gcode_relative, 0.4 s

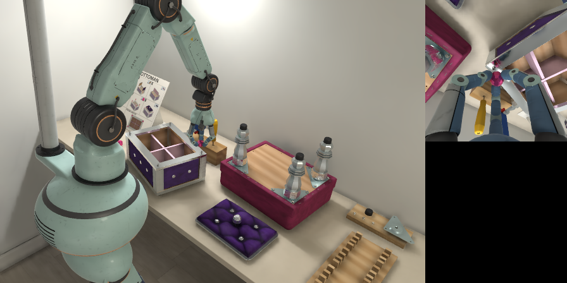R 409 -27 181, -1 0 -100, -17 99 1, 19, tips 0 -16 146, 16 9 146, -16 9 146. Base. Camera -496 -825 903, 67 54 -51, 66 -75 6

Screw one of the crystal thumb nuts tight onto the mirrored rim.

G91 G1 X2.1 Y-5.0 Z-7.6 A0.0 B0.0 C0.0 S4.8
M100 (middle) 1.0 0.8 -0.1
